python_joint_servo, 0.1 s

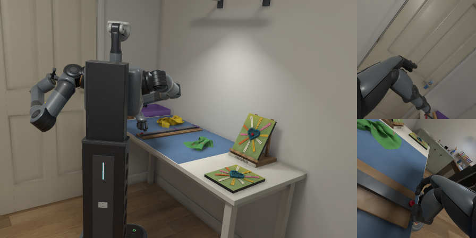R joints 66 32 -83 70 -90 104 20, 445 -98 50, 1 -2 -100, -85 -53 0, 13, tips 17 26 108, 26 67 109, 6 44 75, -13 40 67. L joints -50 15 46 141 -95 22 -134, 365 422 380, 91 -40 -12, -41 -90 -11, 96, tips 17 13 122, 29 -106 123, 6 -107 125, -18 -107 121. Torso joints 681. Camera -1472 -353 683, 96 0 -27, 3 -100 8
right.servo_j([1.157, 0.565, -1.457, 1.224, -1.563, 1.812, 0.346])
right.gripper.move(0.013)
right.move_thumb(0.017, 0.026, 0.108)
right.move_index(0.026, 0.067, 0.109)
right.move_middle(0.006, 0.044, 0.075)
right.move_ring(-0.013, 0.040, 0.067)
left.servo_j([-0.881, 0.264, 0.810, 2.458, -1.653, 0.388, -2.334])
left.gripper.move(0.096)
left.move_thumb(0.017, 0.013, 0.122)
left.move_index(0.029, -0.106, 0.123)
left.move_middle(0.006, -0.107, 0.125)
left.move_ring(-0.018, -0.107, 0.121)
torso.move(0.681)

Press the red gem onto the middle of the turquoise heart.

right.servo_j([1.147, 0.548, -1.464, 1.206, -1.571, 1.798, 0.343])
right.move_thumb(0.017, 0.025, 0.108)
right.move_index(0.026, 0.066, 0.109)
left.servo_j([-0.881, 0.265, 0.810, 2.458, -1.653, 0.388, -2.333])
